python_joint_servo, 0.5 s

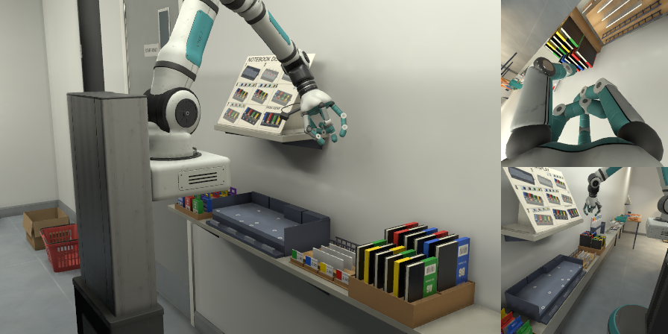R joints -15 19 108 -36 57 38, 581 17 425, 16 -47 -87, 99 1 17, 54, tips 0 -34 146, -14 4 118, 20 29 147, -20 29 147, 20 7 91. Torso joints 866. Base. Camera -464 -1158 637, 53 82 -19, 84 -55 -2
arm.servo_j([-0.270, 0.329, 1.881, -0.626, 1.002, 0.666])
arm.gripper.move(0.054)
arm.move_thumb(0.000, -0.034, 0.146)
arm.move_index(-0.014, 0.004, 0.118)
arm.move_middle(0.020, 0.029, 0.147)
arm.move_ring(-0.020, 0.029, 0.147)
arm.move_little(0.020, 0.007, 0.091)
torso.move(0.866)
base.move(0.000, 0.000, 0.000)

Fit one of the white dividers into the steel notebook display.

arm.servo_j([-0.270, 0.322, 1.879, -0.623, 1.009, 0.660])
arm.gripper.move(0.053)
arm.move_index(-0.017, 0.006, 0.112)
arm.move_middle(0.020, 0.028, 0.147)
arm.move_ring(-0.020, 0.028, 0.147)
arm.move_little(0.020, 0.007, 0.094)
torso.move(0.830)
